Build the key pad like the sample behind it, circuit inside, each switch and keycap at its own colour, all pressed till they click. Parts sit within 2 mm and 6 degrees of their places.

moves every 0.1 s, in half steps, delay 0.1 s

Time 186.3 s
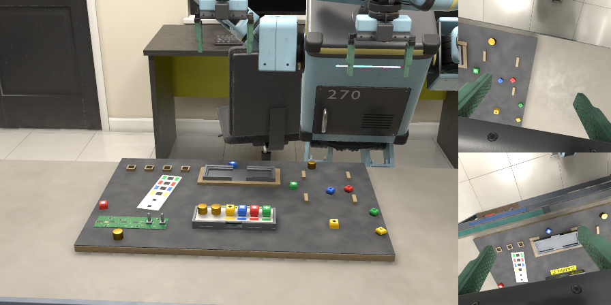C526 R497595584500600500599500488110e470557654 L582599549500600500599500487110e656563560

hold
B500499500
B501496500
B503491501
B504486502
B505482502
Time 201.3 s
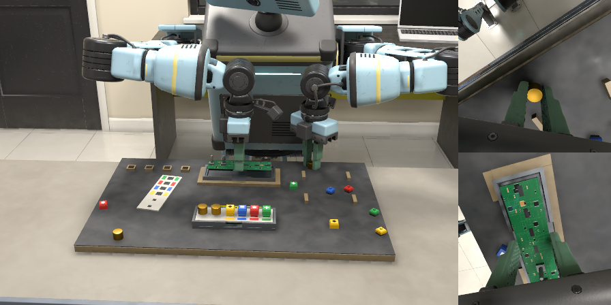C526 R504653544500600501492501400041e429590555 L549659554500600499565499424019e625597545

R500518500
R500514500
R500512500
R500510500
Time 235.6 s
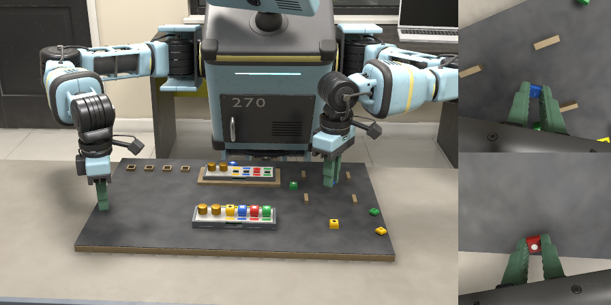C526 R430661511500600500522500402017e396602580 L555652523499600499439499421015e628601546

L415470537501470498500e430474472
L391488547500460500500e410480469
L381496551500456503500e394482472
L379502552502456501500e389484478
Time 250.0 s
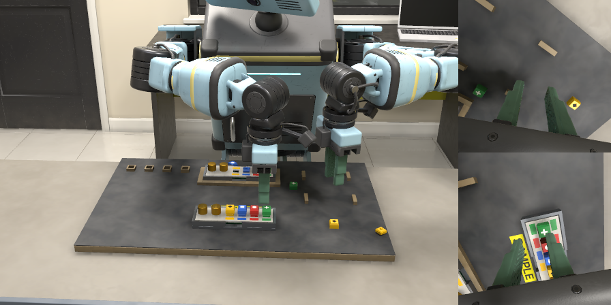C526 R516648497500600500493500400030e457593547 L557645509499600500532500405030e625595545

R516492525500502500500 L580506428500476500500
R528490548 L558506446499482502500
R541494568 L535510469498488499500
R548496581500502500500 L514504486498494499500
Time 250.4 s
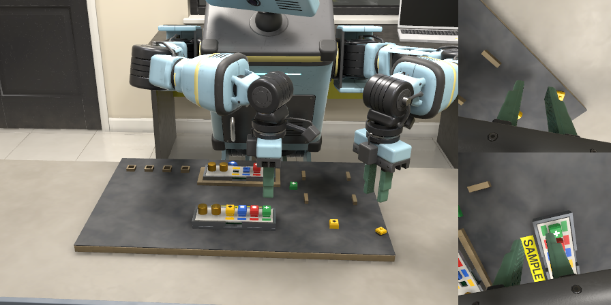C526 R520647503500600500492500400030e456592547 L574646494499600500548501413030e630597547

R550502585
R549508583 L500500500
R546512575501502498500e520490501
R533514555
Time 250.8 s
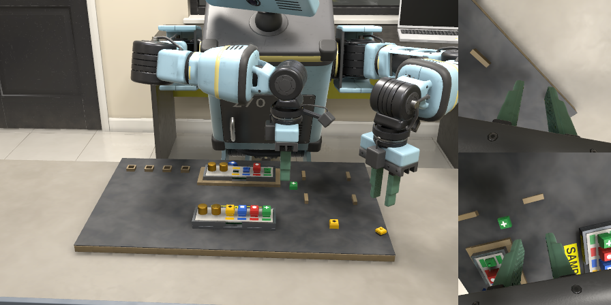C526 R530648521500600500491500400030e458590547 L576646492499600500551500414030e630597547

R519512533
R510508516
hold
hold
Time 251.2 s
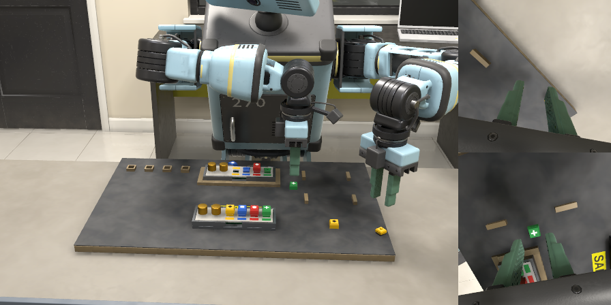C526 R535650530500600500490500401030e460589547 L576646492499600500551500414030e630597547

hold
R500518500 L497498490
R500536500 L495498478
R500542500 L491502460
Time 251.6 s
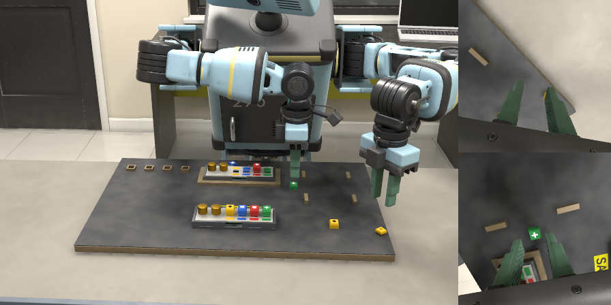C526 R535653530500600500490500401030e460590547 L575646491499600500551500414030e629597547

R500538500 L489506450
R500526500 L491508457
R500516500 L494508472
R500508500 L497506488
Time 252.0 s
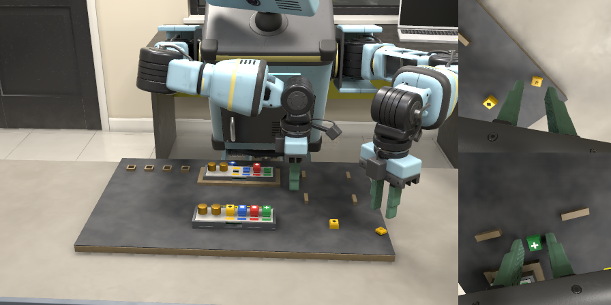C526 R535660530501600501490501401030e461594546 L573647482499600500551501414030e621598543

R500504500
hold
L500500500
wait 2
R500500500500500500479 L500516500
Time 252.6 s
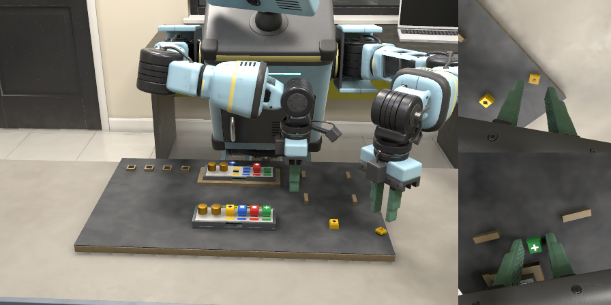C526 R535660530501600500490501401030e461595546 L573648481499600500551500414030e620599542

L500532500
L500538500e503514500
L500534500e501510498
L502526501e501508498
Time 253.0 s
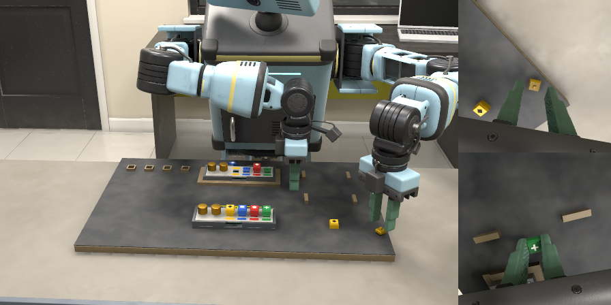C526 R535660530501600500490501401017e461594546 L573654481499600500551500414030e620601542

R500496500 L500516500
R500480500 L500506500
R498460503
R488446511 L500500500
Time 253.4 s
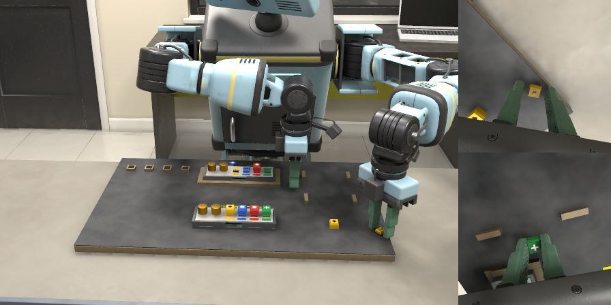C526 R535657530501600500490500401017e460594546 L573657481499600500551500414030e620603542

R474444523
R453464540502498501500e452468513
R439488551500496503500
R448502543
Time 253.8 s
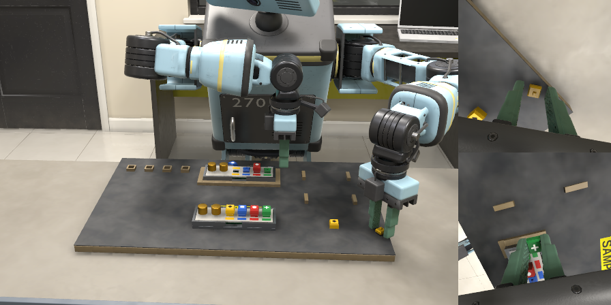C526 R528648537500600500491500400017e454587548 L573657481499600500551500414030e620603542

R466506529
R483506515
hold
hold
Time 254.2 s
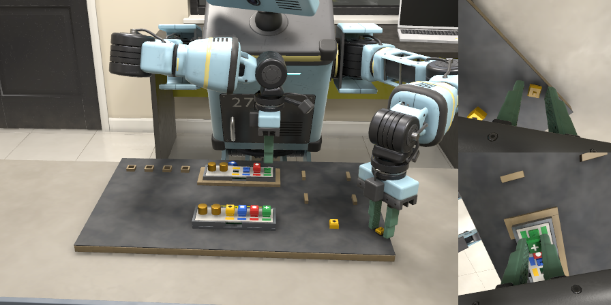C526 R521649542500600500492500400017e445586550 L573658481499600500551500414030e620602542

hold
R500508500 L500500500500498500478
R499518502501498498500
R499520502
R500516500
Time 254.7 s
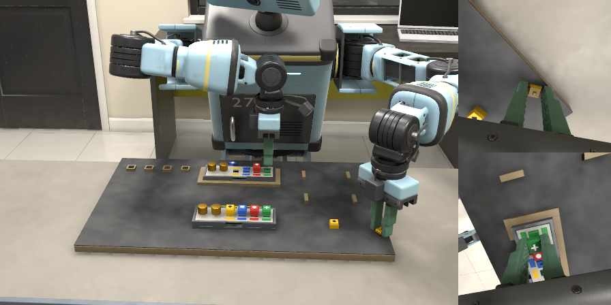C526 R521651542500600501492501400017e445587550 L573657481499600500552500414015e620602542

R500514500
R500512500
R500514500
R500520500
